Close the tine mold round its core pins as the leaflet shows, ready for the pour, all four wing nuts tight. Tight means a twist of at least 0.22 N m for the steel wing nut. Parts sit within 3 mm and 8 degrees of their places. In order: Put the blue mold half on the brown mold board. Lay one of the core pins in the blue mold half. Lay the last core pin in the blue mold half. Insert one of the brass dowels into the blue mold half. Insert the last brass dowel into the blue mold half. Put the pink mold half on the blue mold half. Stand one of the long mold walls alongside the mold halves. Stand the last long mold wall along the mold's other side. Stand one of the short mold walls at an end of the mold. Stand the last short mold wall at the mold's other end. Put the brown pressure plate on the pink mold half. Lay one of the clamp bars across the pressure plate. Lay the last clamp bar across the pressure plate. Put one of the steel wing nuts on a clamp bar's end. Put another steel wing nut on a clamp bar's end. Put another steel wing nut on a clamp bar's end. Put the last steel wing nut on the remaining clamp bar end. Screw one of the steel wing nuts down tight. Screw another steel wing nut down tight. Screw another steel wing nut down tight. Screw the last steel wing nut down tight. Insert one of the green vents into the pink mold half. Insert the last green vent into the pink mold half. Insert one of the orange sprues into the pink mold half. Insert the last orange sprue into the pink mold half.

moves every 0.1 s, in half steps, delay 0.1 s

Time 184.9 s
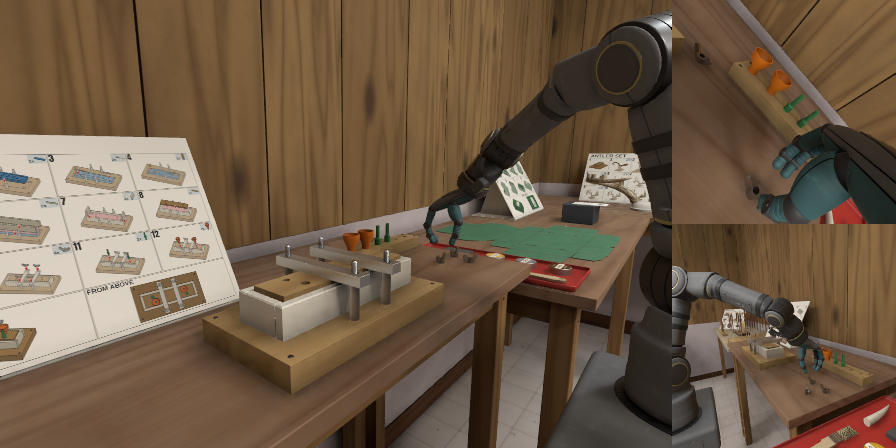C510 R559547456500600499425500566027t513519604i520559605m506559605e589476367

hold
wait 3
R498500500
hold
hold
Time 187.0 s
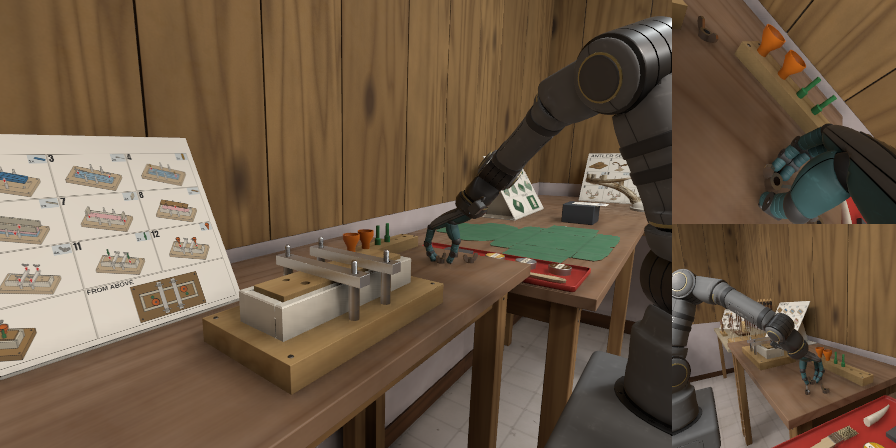C510 R559556456500600500426500567021t513522604i520556605m506555605e586477369

Ri500496500m500495500
Rt500503500i500495500m500495500
Rt500504500i500495500m500495500
Rt500499500i500495500m499500500
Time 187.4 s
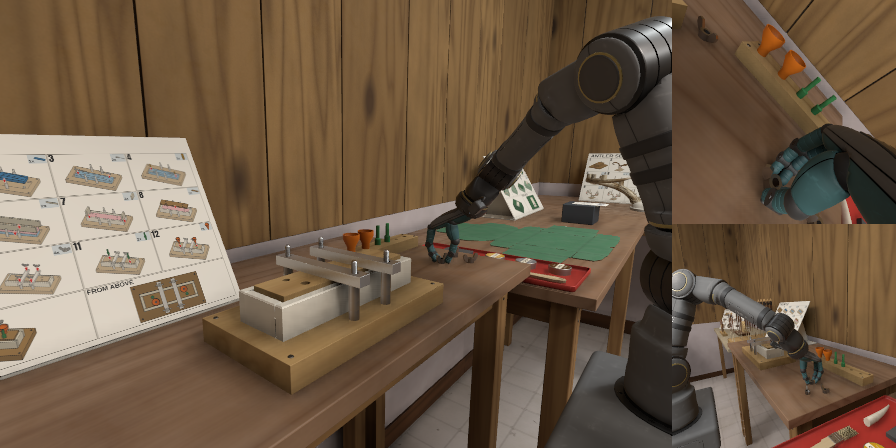C510 R559556456500600500426500567012t513526604i520551605m506550605e586477369

Rt500502499i500499499m499498499
Rt500507498i499498499m499497498
Rt501510498m500496498
Rt500507498
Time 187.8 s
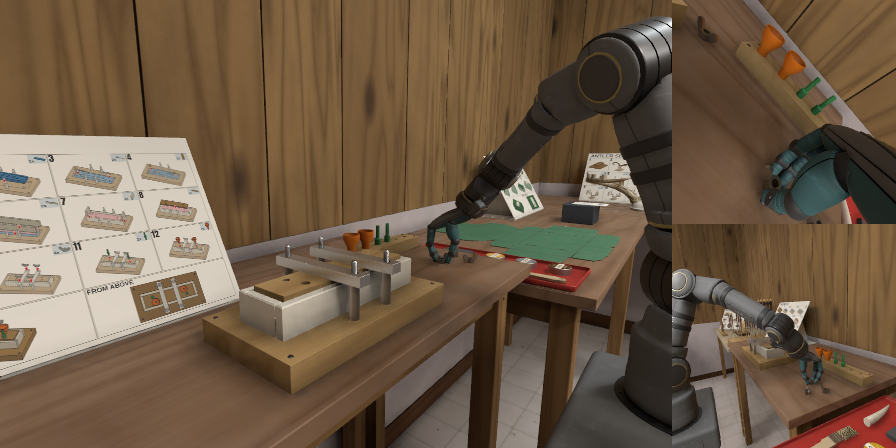C510 R559556456500600500426500567010t513526604i520549605m505548605e586477369

Rt500507498i500496499
hold
R500496502
R500492502
